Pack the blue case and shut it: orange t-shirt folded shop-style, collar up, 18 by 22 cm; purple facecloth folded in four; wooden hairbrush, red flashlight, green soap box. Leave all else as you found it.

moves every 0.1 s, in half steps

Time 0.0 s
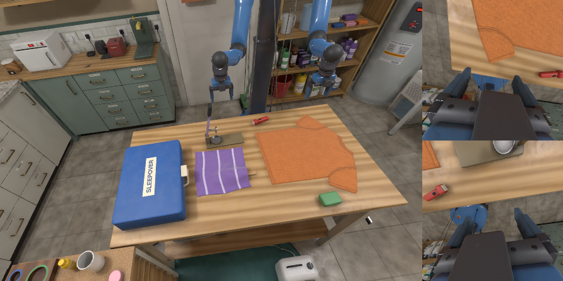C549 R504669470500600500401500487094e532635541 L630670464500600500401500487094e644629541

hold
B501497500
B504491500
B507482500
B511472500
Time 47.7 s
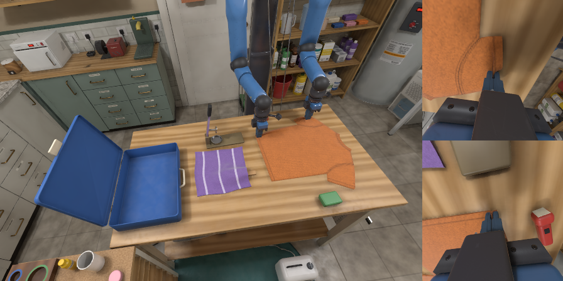C549 R553709435500600499487501599005e532641511 L629709464499600500487500599003e635642543

hold
hold
R499510503
hold
R499508503 L500506500
hold
hold
L500504500
hold
R499510503
hold
R499508503
hold
L500506500
hold
L500504500
R499510503
hold
R499508503
hold
hold
L500506500
hold
R499510503 L500504500
hold
hold
R499508503
hold
hold
L500506500
hold
L500504500
R499510503
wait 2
R498494505 L500496500
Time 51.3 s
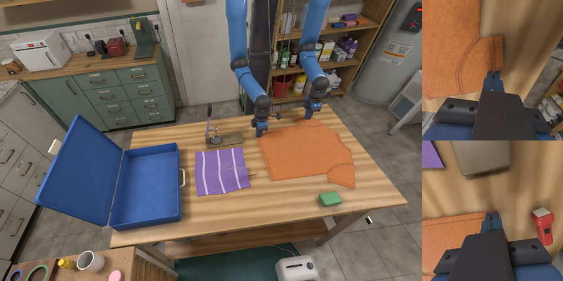C549 R553709435500600499487501599005e532641511 L629709464499600500487500599003e635642543

R498480505 L501488502
R498470505 L500484504
R498468508 L499482507
R499472510 L499484510
R499478510501502502500 L498488513501500497500
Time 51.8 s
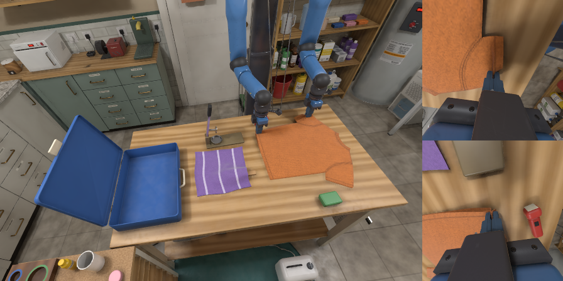C549 R552702437500600500487500599005e531642514 L629705465499600500487500599003e635642545

R498486513 L498492513
R500492512 L499494510
R499494514 L498496513
R497494515 L498498517
R496496518 L498498522
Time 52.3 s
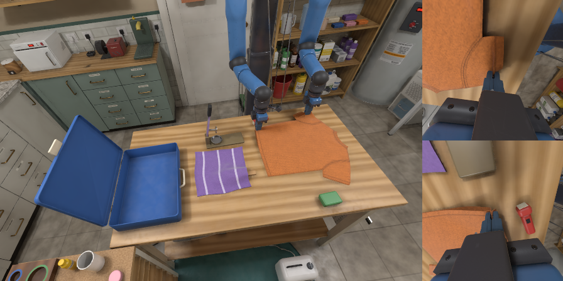C549 R552700440499600500488500599005e530642517 L629704469501600500487500599003e635642549

R497496523 L498498524
R498496524 L497498527
R499496526 L496500530
R496498530 L495500532
R496498530 L496498534
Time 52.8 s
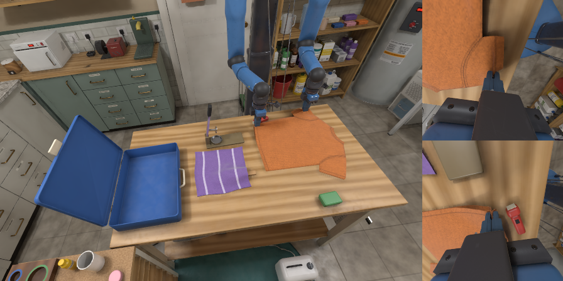C549 R551699446499600500488500599005e528642524 L628704476501600500487500599003e636641556

R495500532 L495498535
R495498535 L496500537
R495498535 L495500540
R496500534 L495500540
R498500522 L498500524
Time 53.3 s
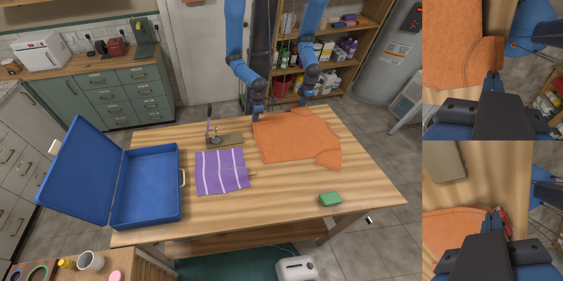C549 R550698457499600500488500599005e525642532 L626703487501600500487500599003e639639566

hold
L500500500
R499502498
hold
hold
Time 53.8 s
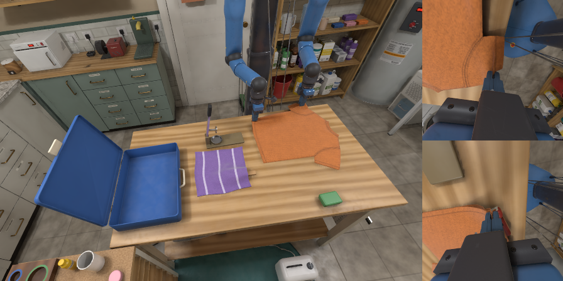C549 R550699457499600500488500599005e525642533 L626703488501600500487500599003e639638567

hold
R499500503
hold
hold
hold
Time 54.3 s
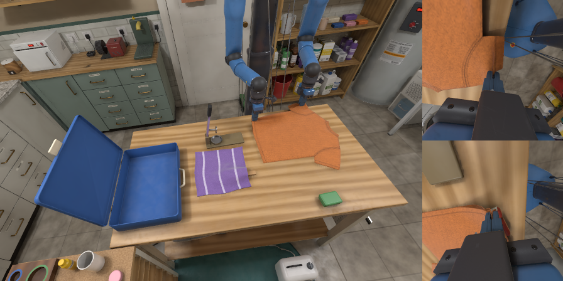C549 R549699458499600500488500599005e525642533 L626703488501600500487500599003e639638567

hold
hold
hold
hold
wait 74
R499496498502500499500 L501482493
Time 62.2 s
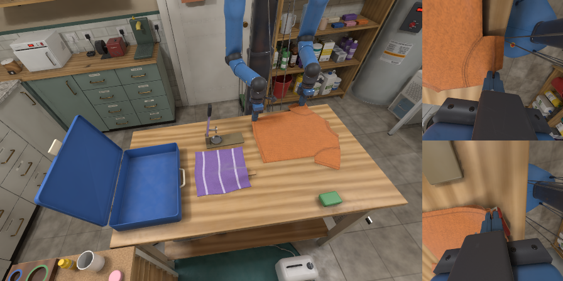C549 R549699458500600501488499599005e525642533 L626703488501600500487500599003e639638567

R500494496 L501464486498500501500
R501494493503498501500 L502460483
R501494493504498500500 L503462480
R502494495504500500500 L502466478497500499500
R500496496 L502470476
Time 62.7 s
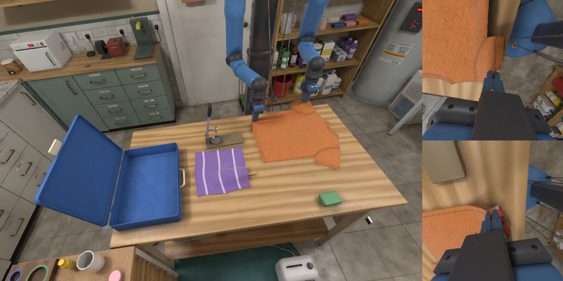C549 R550697456500600504487496599005e526642530 L627693483500600498487502599003e638639563

R499498494503500501500 L502476476
R501498493504500500500 L502480476498500501500
R502498495507500501500 L503484473
R500500496507500501500 L504486470502500499500
R501502493507500501500 L503488469504500500500
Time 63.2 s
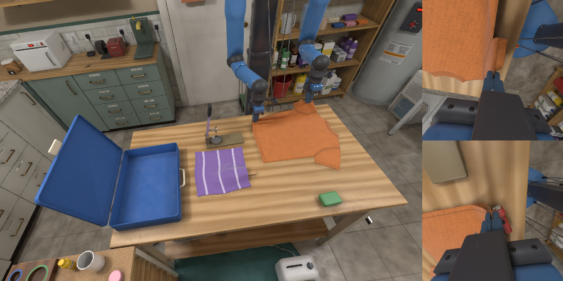C549 R550697454500600509487491599005e527642526 L628688475500600498487502599003e636641556

R501502493508500502500 L502490467
R502502495510500501500 L503490464503500501500
R502502495510500501500 L504492463
R502504495508500502500 L504494463503500501500
R502504495507500501500 L503494464
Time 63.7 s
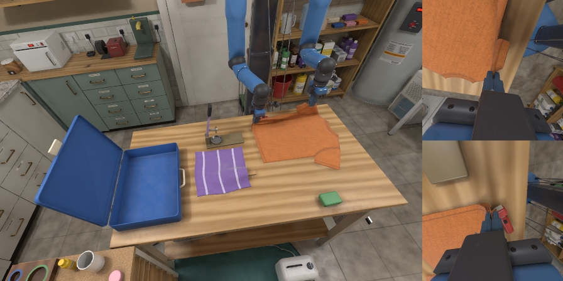C549 R550698453498599517487483598005e529642520 L628686466499600501487499599003e635642544

R502502495509500500500 L503496464504500500500
R501502493510500501500 L504498466506500499500
R499504494510500501500 L504502466507500501500
R499506494510500501500 L504506466508500502500
R501506493510500501500 L504508466510500501500
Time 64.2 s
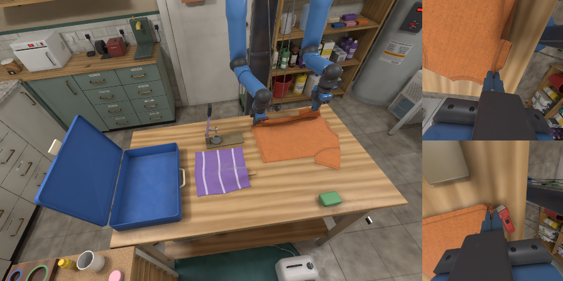C549 R550699451497597525487474596004e531641513 L629686456499600507487493599003e634642531

R501504493510500501500 L504512466510500501500
R501504493510500501500 L504514466510500501500
R501506493510500501500 L503516469510500501500
R499508494508500502500 L503518469510500501500
R499508494508500502500 L503518469510500501500
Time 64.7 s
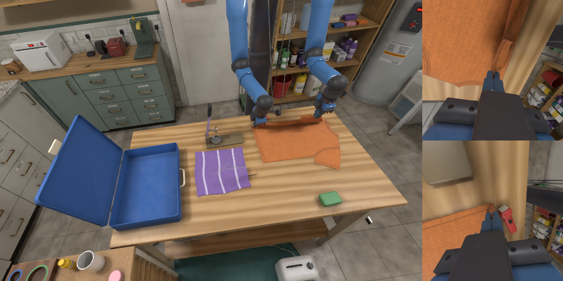C549 R550701449496594535488465593004e533640506 L630691446497598518487482598003e634639517

R502508495510500501500 L502516471512500500500
R502506495512500500500 L502516476513500502500
R500506496513500502500 L502518476513500502500
R502506495514500501500 L502520476513500502500
R502508495514500501500 L502522478513500502500
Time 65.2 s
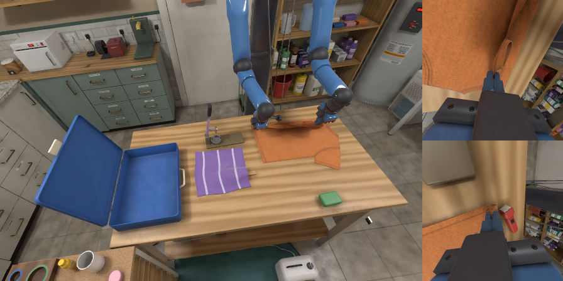C549 R550703447495588546489453588004e535638498 L631697439496595530488469594003e634634502

R500508496514500501500 L502524478514500501500
R500508496514500501500 L503524480514500501500
R502508495513500502500 L503524480513500502500
R502508495513500502500 L502526483513500502500
R501506497513500502500 L503524485513500502500
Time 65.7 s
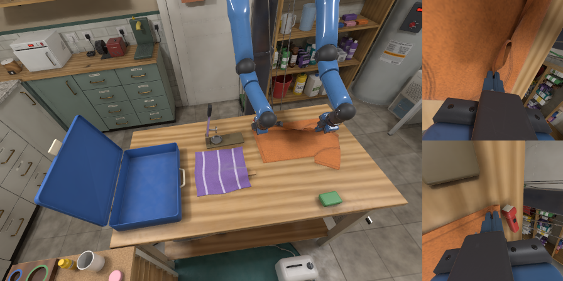C549 R551706446493581558489442581004e537633487 L631704434494590543488456589003e635624485

R499502498508500502500 L502514492507500501500
R500500500503500501500
L499500503
hold
hold
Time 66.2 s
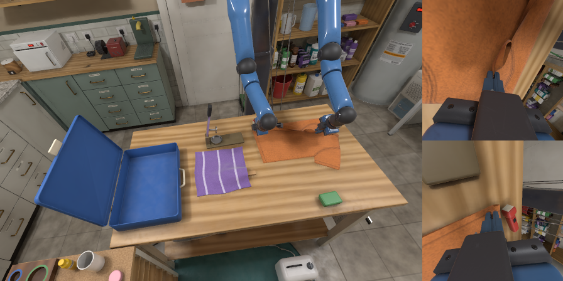C549 R551706446493580560490440579004e538631484 L632705433494589545488455589003e635620479

hold
L499500498503500501500
hold
hold
hold
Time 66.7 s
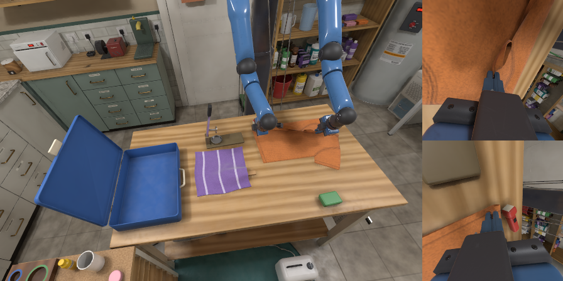C549 R551706446493580560490440579004e538631484 L632705433494589546489454588003e635618478

hold
hold
hold
hold
hold
hold
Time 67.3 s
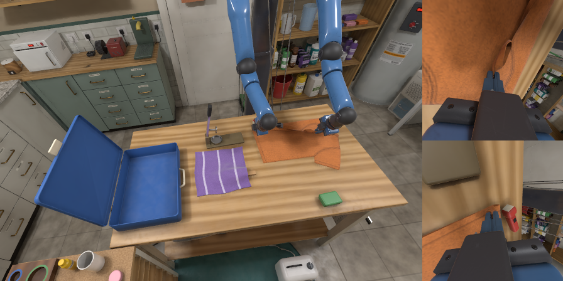C549 R551706446493580560490440579004e538631484 L632705433494589546489454588003e635619478

hold
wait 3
R500500500500500500520 L501500502500500500527
hold
R500498500
hold
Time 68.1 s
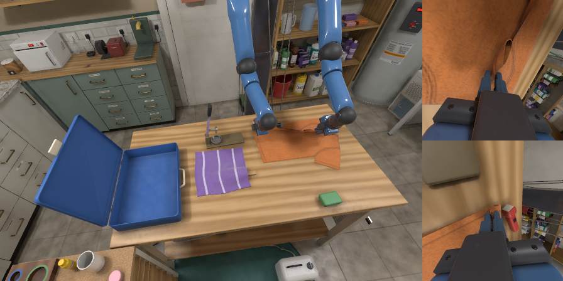C549 R551706446493580560490440579016e538631484 L632705433494589545489454588020e635619479

hold
hold
hold
hold
R498498501
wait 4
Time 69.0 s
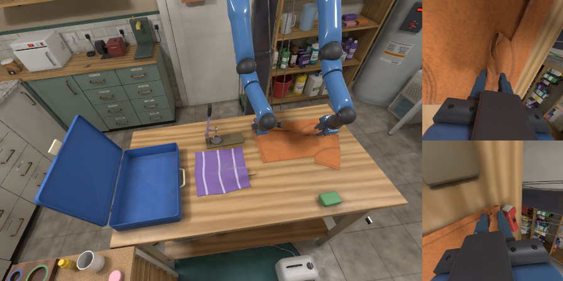C549 R550706446493580560490440579024e537632484 L632705433494589546489454588030e635619479

R502500499490500499500 L501502497490500499500
R503502496477500497500 L500504496482500496500
R502502499475500496500 L501504497480500497500
R500502500476500498500 L500502496480500497500
R500502496474500499500 L502502495480500497500
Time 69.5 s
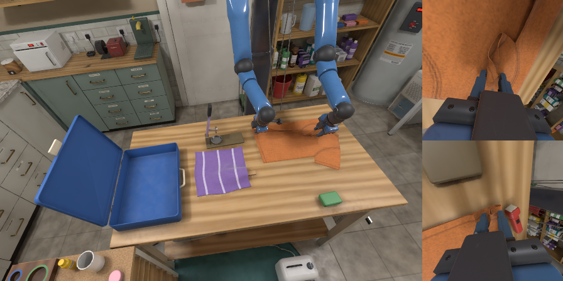C549 R551706445495589545489455589024e535636495 L632706432496595532488467594030e634627489

R501502493476498498500 L501504493480500497500
R502504492477498497500 L501504490483500498500
R501504490480500497500 L501504486485500497500
R500504488480500497500 L502502483487500498500
R501504486480500497500 L501502481487500498500
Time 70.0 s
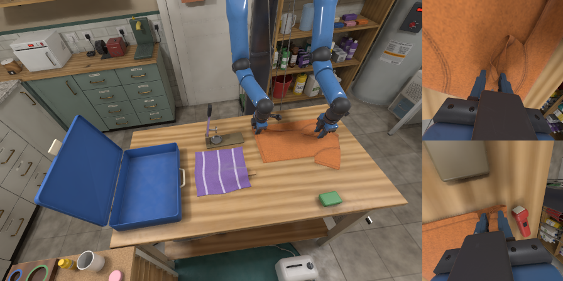C549 R551707443497596526487473596024e533640505 L632707429498598518487482598030e634632497

R501502486480500497500 L502502478486500499500
R502502483483500498500 L502502478487500498500
R501502481487500498500 L503500480490500499500
R502500478490500499500 L502500478
R501500477493500499500 L502500476496500500500
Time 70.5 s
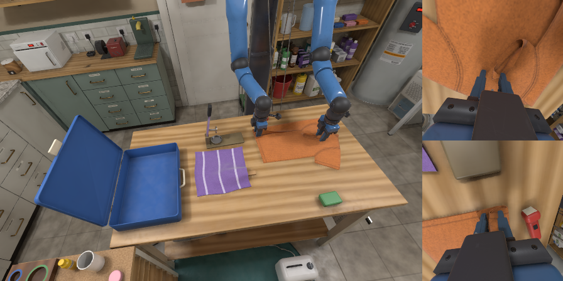C549 R551707437499599510487490599024e532641508 L633707423499600507487493599030e634631496

R502500476493500499500 L503500473495500498500
R505500472493500499500 L502500476
R504498470493500499500 L502498476496500500500
R504496466495500498500 L503494473496500500500
R503492461495500498505 L503492473496500500503
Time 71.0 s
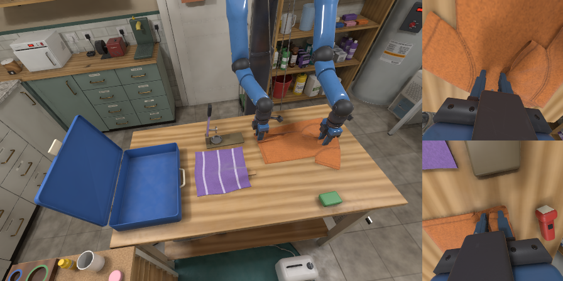C549 R552707429499600504487496599024e533640504 L633707415500600503487497599030e634628491

R504480454 L502480471
R505468447496500500508 L501468474497500499504
R503458441 L502458471495500498500
R503456443497500499500 L501458474
R504470466 L501472486
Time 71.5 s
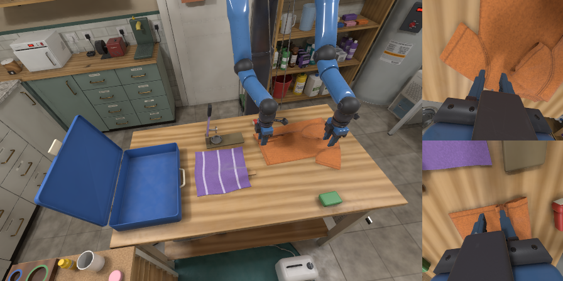C549 R553698414500600501487499599032e535635492 L634699408500600500487500599034e634625486

R501490490 L500490496
hold
hold
hold
hold
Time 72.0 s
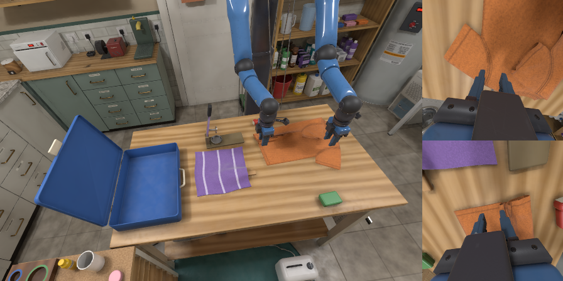C549 R554697413500600500487500599032e536635491 L634697407500600500487500599034e634625486

hold
R502506520500500500510
R501512538500502500521
R501516543
R500516537500500500532
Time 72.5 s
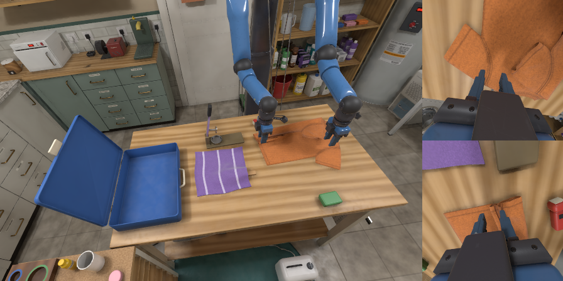C549 R554700421500600500487500599039e535637497 L634697407500600500487500599034e634625486

R501516527503500501500
R502518520
R502522512
R501522506502500499500
R500522504
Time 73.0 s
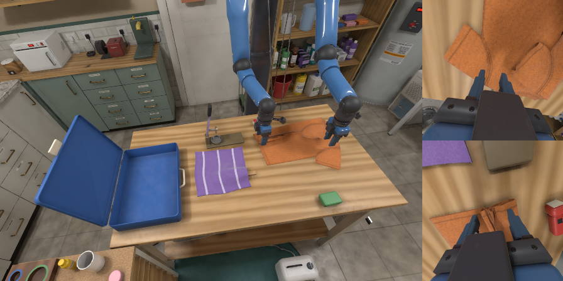C549 R554706424500600502488498599064e534638500 L634697407500600500487500599034e634625486

R500522504503500501500
R500512504
hold
R500500500
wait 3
R500502500
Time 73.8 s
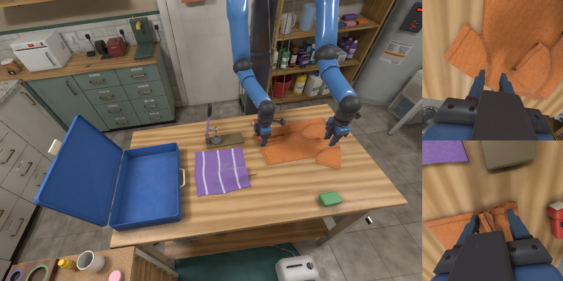C549 R554708425499600503488497599064e534638500 L634697407500600500487500599034e634625486

hold
hold
hold
R498502501
hold
R500502500500500500505
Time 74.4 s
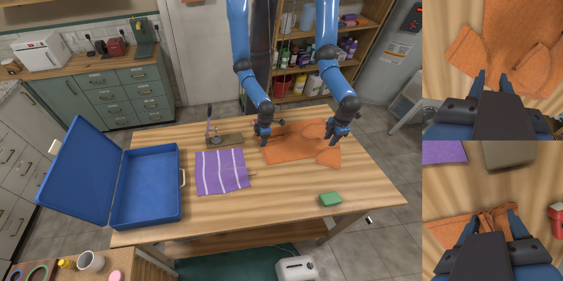C549 R554709425499600503488497599064e534638500 L634697407500600500487500599034e634625486

R499500503 L500498500
R500500504500500500510
R499500507
R499500507500500500514
R499500507
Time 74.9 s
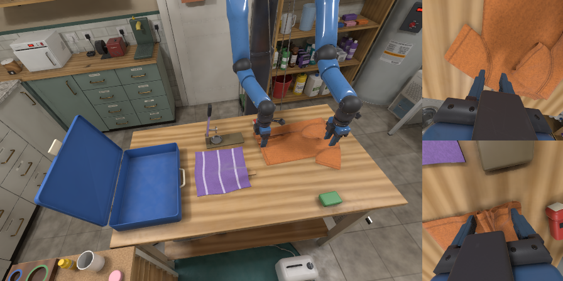C549 R554709426499600503488497599079e534639501 L634697407500600500487500599034e634625486

R498498505500500500505
R498500505
R499502507500500500505
R499504507
R498504505500500500505
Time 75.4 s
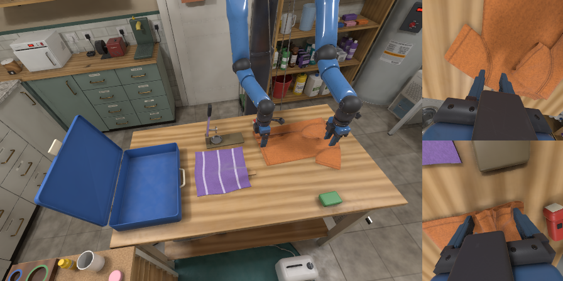C549 R554709428500600503488497599094e534639502 L634697407500600500487500599034e634625486

R499506507
R499506507500500500500
R498504508
R498504508 L500500500
R499504507
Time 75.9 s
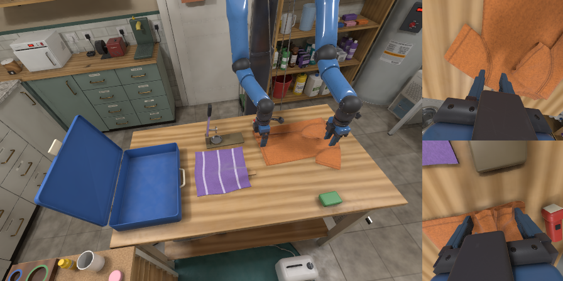C549 R554709429500600502487498599094e533640504 L634697407500600500487500599034e634625486

R499504507
hold
hold
hold
R499490503 L500500496
R499476503500500500500 L501502493
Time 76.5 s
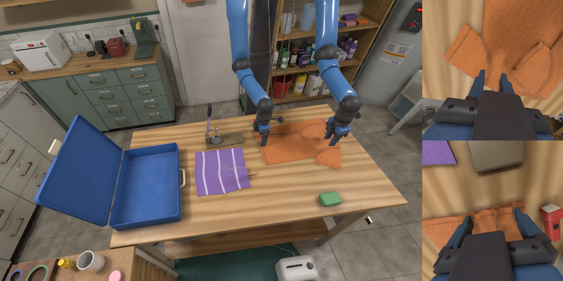C549 R554708430499600503488497599094e533640505 L634697407500600500487500599034e634625485

R500470500 L501500493
R499472498497500499500 L501500493500500500497
R501478497 L500500491500500500497
R501486497499500498490 L501502493
R502492495 L501502493
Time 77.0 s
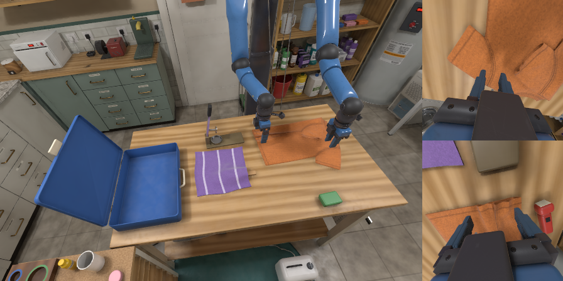C549 R554702429500600501487499599094e533640506 L634698404500600500487500599031e634622483

R501498490500500500481 L500502491
R502500483 L500500491
R502498476500500500490 L501500493
R503498469 L501502493
R503498461500500500490 L501502493
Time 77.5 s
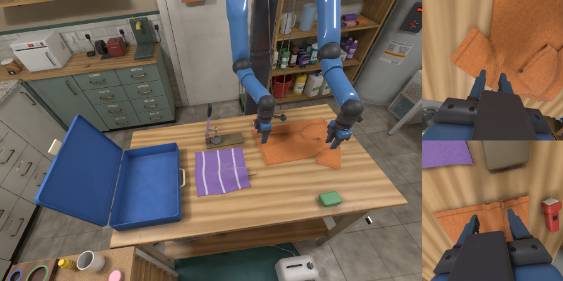C549 R554702424500600501488499599065e534639500 L634698402500600500487500599031e634620480

R505500456 L501500490
R506500449500500500490 L500500491500500500497
R505498444 L501502493500500500497
R507498439498500501491 L501502493
R507498434 L501500493
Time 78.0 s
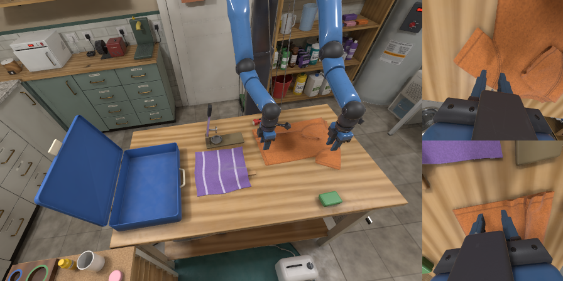C549 R556702409500600501487499599036e537632485 L634699400500600500487500599028e634617476

R506498430500500500490 L500500491
R506498425 L500500491
R507498427 L501502493
R505498456
hold
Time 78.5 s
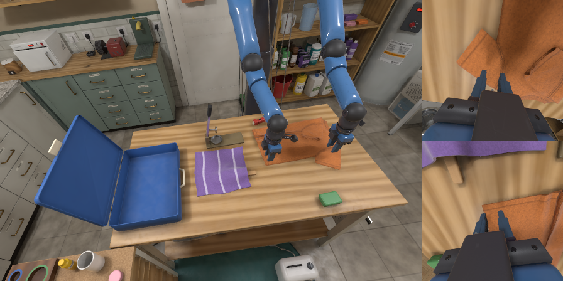C549 R558701391500600501487499599026e541617464 L634699398500600500487500599028e634613473

hold
hold
hold
hold
L502500499
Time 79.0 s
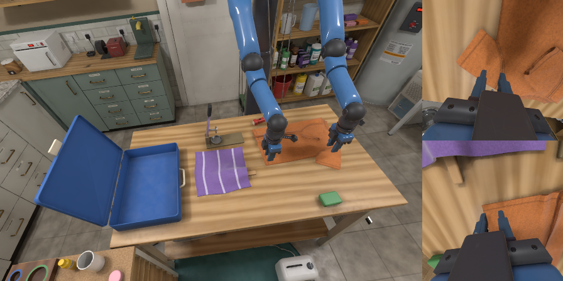C549 R557701391500600501487499599026e541617465 L634699398500600500487500599028e634613473

hold
R501500502
hold
hold
hold
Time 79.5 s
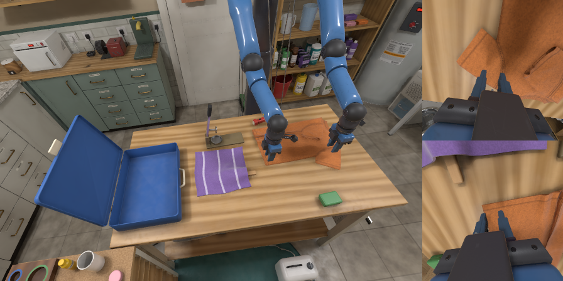C549 R558702391500600501487499599026e541617465 L635699398500600500487500599028e634614473

R500498500
Re498512505 L500498500e499514507
Re498522508 Le499524510
Re498526508 Le500528509
R500496500e498528508 Le500530509
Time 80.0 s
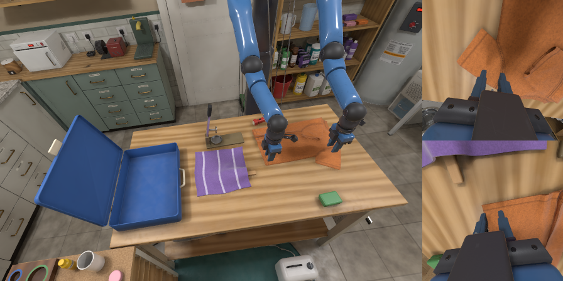C549 R558701391500600501487499599026e541621466 L635699398500600500487500599028e634618475

Re498532508 Le500534509
Re498536508 Le500538509
Re498538508 Le500540509
Re499540507 L500498500e499542507
Re498542505 Le499544507
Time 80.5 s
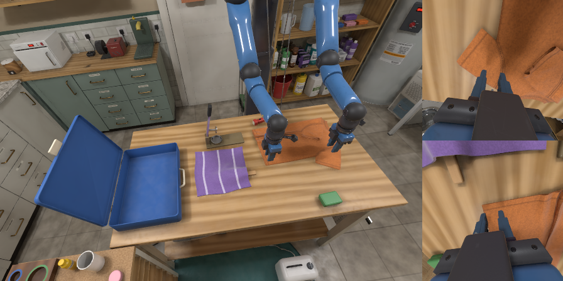C549 R558701391500600501487499599026e540632468 L635699398500600500487500599028e634629477

Re500544504 Le500544504
Re499544503 Le499544503
Re499544503 Le501544502
Re500542500 Le500542500
Re500540500 Le500540500
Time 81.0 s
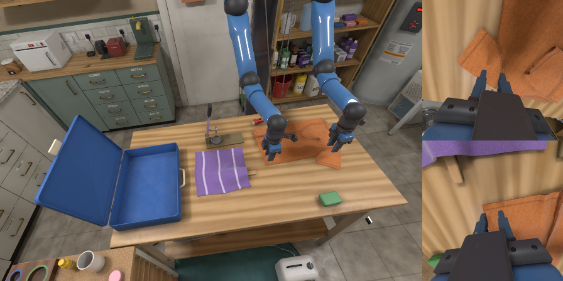C549 R558701391500600501487499599026e540644469 L635699398500600500487500599028e634641478

Re501538497 Le499538498
Re501538497 Le501538497
Re501538497 Le500538496
Re502534495 Le500534496
Re502530495 L500500500e500530496
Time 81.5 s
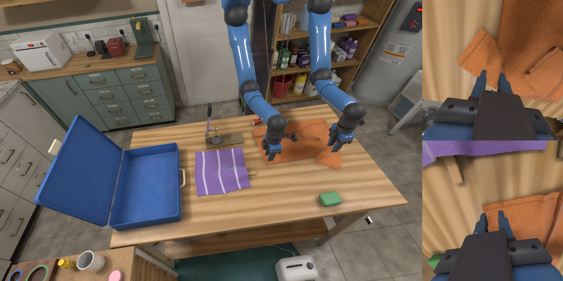C549 R558701391500600501487499599026e540655468 L635699398500600500487500599028e634652477

R500500500e502526495 Le500526496
Re501522497 Le501522497
Re501518497 Le501518497
Re501516497 Le501516497
L498502501
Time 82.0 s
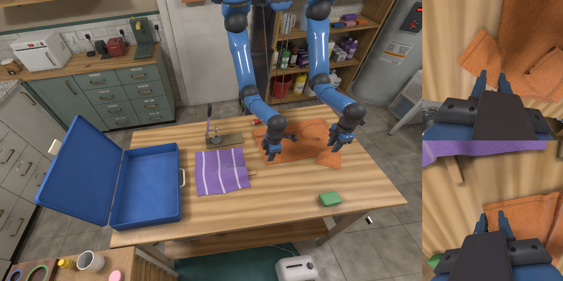C549 R558701391500600501487499599026e541661467 L635699398500600500487500599028e634658476

R500502500e500508500 Le500508500
L500500500
hold
hold
hold
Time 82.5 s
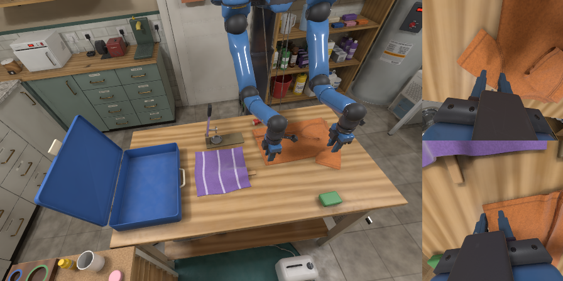C549 R558701391500600501487499599026e541661466 L634699398500600500487500599028e634659476

L503502485
L502504467
L503506461500502500500
R500500500 L503506461
L503504461498500501500
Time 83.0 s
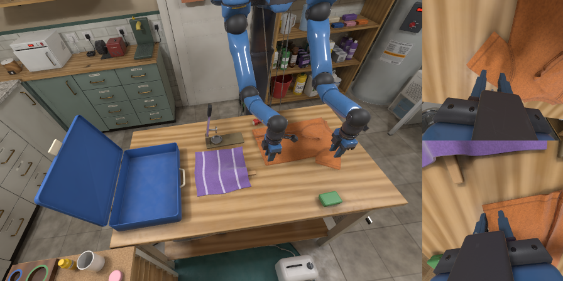C549 R558701391500600501487499599026e541661467 L635700390500600500488500599028e635651469

L501502461
L502504460
L503504464
L502502478
hold
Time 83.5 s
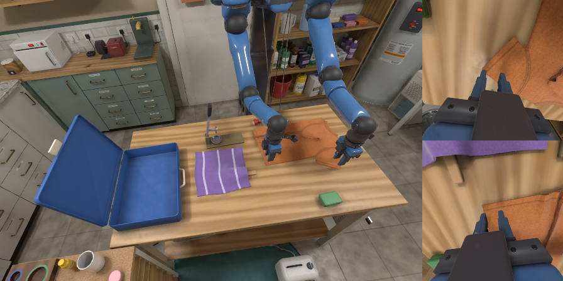C549 R558701391500600501487499599026e541661467 L636702380500600500488500599028e635638460

hold
hold
R499500498 L500500500
R497502495497500499500 L501502497
R493504492 L500502496
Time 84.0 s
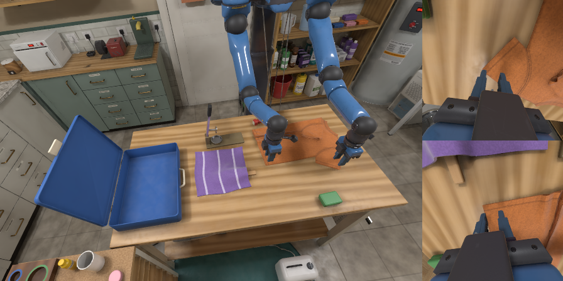C549 R557702391500600500487500599026e541661466 L636702380500600500488500599028e635638460

R494504494 L500500496
L499500498
hold
hold
R500500500
R500510500e500510500 L500510500e500510500
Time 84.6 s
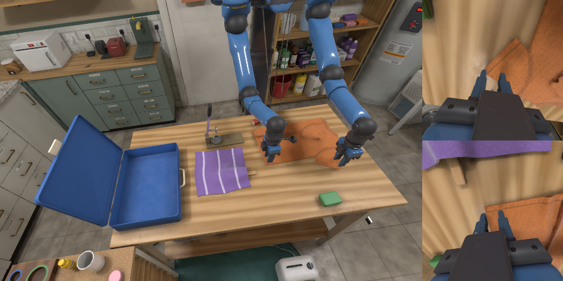C549 R557702390500600500487500599026e540661466 L636702380500600500488500599028e635637459

R500524500e500524500 L500524500e500524500
R500532500e500534500 L500532500e500532500
R500526500e500528500 L500526500e500528500
Re500514500 L500512500e500514500
hold
